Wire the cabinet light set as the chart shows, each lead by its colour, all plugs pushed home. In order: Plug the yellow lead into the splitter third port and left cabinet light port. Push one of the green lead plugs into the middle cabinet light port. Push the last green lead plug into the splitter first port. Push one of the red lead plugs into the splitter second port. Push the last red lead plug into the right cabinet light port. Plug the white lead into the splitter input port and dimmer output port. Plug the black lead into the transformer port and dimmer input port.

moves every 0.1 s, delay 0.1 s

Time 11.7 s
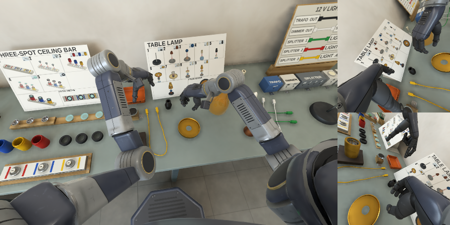C557 R523641348500600500418500557038t515520625i521575627m504572626r488565620l473570609e588617277 L472626358500600500443500418096t515512623i523398626m506393625r490460566l478461560e476614277

Rt500473498i502524498m502530499r502479451l507471459
Rr502492465l503485459
Rt500490498i501506498m501510498r500500481l500498475
Ri500503499l500501492
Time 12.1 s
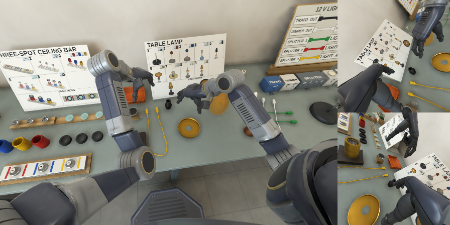C557 R523641348500600500418500557096t515490624i524603625m506604626r490539571l479538566e588617277 L472626358500600500443500418096t515512623i523398626m506393625r490460566l478461560e476614277

Rt500502500i500499500m500499500r500501497l500501497 Lt500497501i500498500m500501500
R493499502500497500500t500504501i500496501m500495500r500500498 L493499498500504500500t500491502i500502500m500509500
R482500506500491500500t500505501i500495501m500494500l500500498 L484499497500509500500t500491501i500504500m500512500
R471501511500485500500t500512501i500488500m500488500 L474500496500515500500t500487501i500512500m500511500
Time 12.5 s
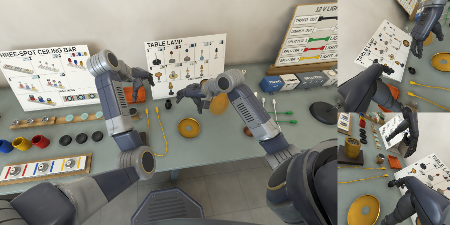C557 R521641349500600499416500554096t515492624i524601625m506603625r490540567l479539560e587616282 L470626358500600500439500421093t515507625i523399626m506398625r490460566l478461560e473614279

R463501516501481500500t500513500i500489500m500488500 L467501495500520499500t500490500i501511500m500512500
R459502517501479500500t500511500i500490499m500488500 L468501494500519499500t500490500i501510500m500512500
R459504516500478500500t500510500i500490500m500488500 L474500495500515500500t500490500i500510500m500512500
R461509515500478500500t500513500i500489500m500488500 L484499496500510500500t500490500i500511500m501512500
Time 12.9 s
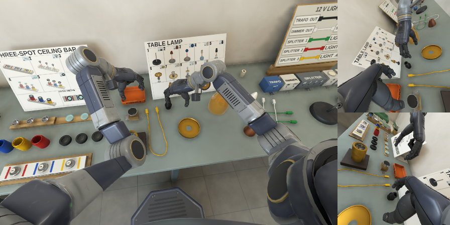C557 R507642355500600500405500531071t515504625i524589626m506590625r490540566l479539560e582610294 L459626356501600500422500437069t515495625i524411626m506412625r490460566l478461560e467612284

R464515514501478501500t500512500i500488500m500488500 L494499497t500490500i500511500m501512500
R468523513501480501500t500510500i500488500m500488500 Lt500491500i500511500m500512500
R474531511501481500500t500509500i500489500m500489500 Lt500491500m500506500
R481531507501485500500t500508500i500495500m500495500 Lt500491500i500507500m500505500
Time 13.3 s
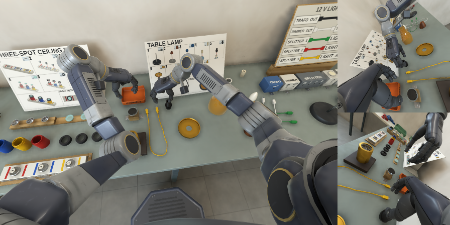C557 R491649362500600499400500498043t515517625i524575626m506576625r490540566l479539560e567603308 L455626355500600500417500445043t515484625i524424626m507427626r490460566l478461560e464611286

R489526504501490500500t500503500i500497500m500497500 Lt500498499i500503499m500503499
R495517502501494500500i500498500m500498500 Lt500494498i500507498m500506498r500500498l501499498
R499507500t500505499i500495499m500496499r500500499l500500499 Lt500497499i500502499m500502499r501500500l501500500
Rt500502500i500499500m500499500r500501500l501500500 Lt500491499i499504500m500503500r500500499l500500499
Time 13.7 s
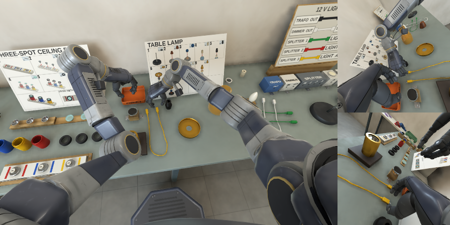C557 R485661365500600500402500481031t515523625i524569626m506569625r490540566l479539560e555601311 L455626355500600500417500445029t515477624i524432625m506432625r490460566l479461559e464611286

Lt501488498i499505500m500504499r500500497l500500497
Lt500503501i500498501m500498501r500500501l500500501
Rm500501500 Lt500506501r500500502
Lr500500502l500500502
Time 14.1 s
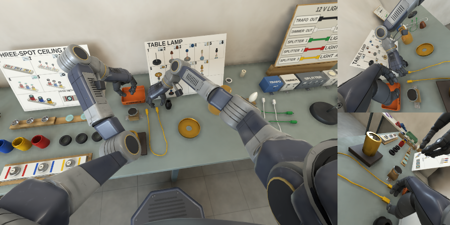C557 R485661365500600500402500481028t515525625i524568626m506568625r490541566l479539560e554601312 L455626355500600500417500444020t516469623i523435625m506435624r490460564l479461558e464611286

R500504495500499500500 Lr500500501
R500513491500498501500t500502500i500499500m500499500
R499517490t500504499i500498500e499505497
R499516491t500510498i500495499m500496499r500500498l500500498
